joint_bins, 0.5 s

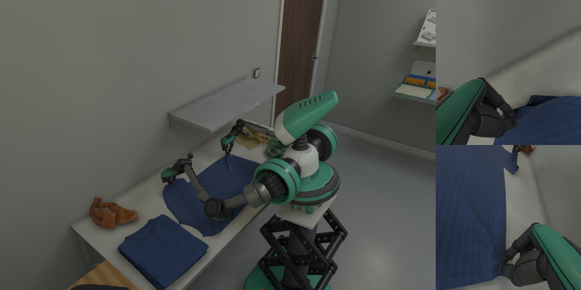R joints 64 29 -37 52 78 -74 -65, 651 -225 28, 7 -1 -100, 38 93 2, 0, tips 16 36 125, 18 51 126, 6 45 63, -10 41 57, -22 41 52. L joints 54 28 -34 76 20 -70 39, 687 256 54, 9 0 -100, -96 -26 -9, 0, tips 15 -39 125, 17 -53 126, 6 -44 64, -10 -41 57, -22 -41 51. Torso joints 228. Base. Camera -426 1132 1170, 55 -65 -53, -77 -64 -2

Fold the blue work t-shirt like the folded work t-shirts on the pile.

96 159 140 198 129 142 147 0 128 128 128 128 128 128 128 128 128 128 129 127 128 129 127 97 162 140 212 124 109 156 0 128 128 128 128 128 128 128 128 128 127 127 128 128 127 127 128 128 128 128
